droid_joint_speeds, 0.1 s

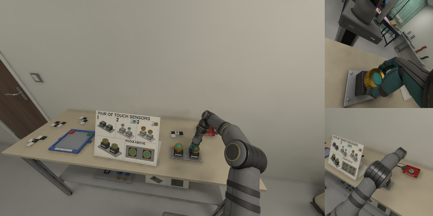R joints 21 49 30 66 3 96 -135, 482 24 75, 1 0 -100, -76 64 -1, 47, tips 13 9 105, 18 69 105, 3 68 105. Torso joints 518. Base. Camera 28 170 660, 83 11 -55, 13 -99 0

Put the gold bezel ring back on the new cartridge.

[0.38, -0.38, -0.05, 0.65, 0.65, -0.78, 0.76, 0.60, 0.000, 0.000, 0.000, 0.000, 0.000, 0.000, 0.000, 0.000, 0.000, 0.000, 0.000, 0.000, 0.00]
